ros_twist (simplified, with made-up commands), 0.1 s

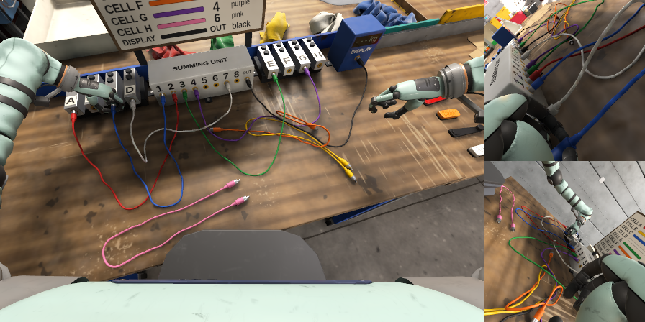R 431 -320 143, 4 29 -96, 14 94 30, 14, tips 14 21 91, 14 58 92, 5 36 62. L 525 381 42, -6 -2 -100, -27 96 0, 2, tips 15 -28 90, 16 -48 92, 6 -37 52. Base. Head 0 57. Camera 112 0 526, 45 0 -89, 0 -100 0

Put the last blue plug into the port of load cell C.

right_twist: {linear: {x: 0.000, y: 0.000, z: 0.000}, angular: {x: 0.00, y: 0.00, z: 0.00}}
right_gripper: {position: 0.014}
right_thumb: {thumb_x: 0.000, thumb_y: 0.000, thumb_z: 0.000}
right_index: {index_x: 0.000, index_y: 0.000, index_z: 0.000}
right_middle: {middle_x: 0.000, middle_y: 0.000, middle_z: 0.000}
left_twist: {linear: {x: 0.000, y: 0.000, z: 0.000}, angular: {x: 0.00, y: 0.00, z: 0.00}}
left_gripper: {position: 0.005}
left_thumb: {thumb_x: 0.000, thumb_y: 0.018, thumb_z: 0.002}
left_index: {index_x: 0.000, index_y: 0.000, index_z: 0.000}
left_middle: {middle_x: 0.000, middle_y: 0.000, middle_z: 0.000}
cmd_vel: {linear: {x: 0.000, y: 0.000}, angular: {z: 0.00}}
head: {pan: 0.00, tilt: 0.00}
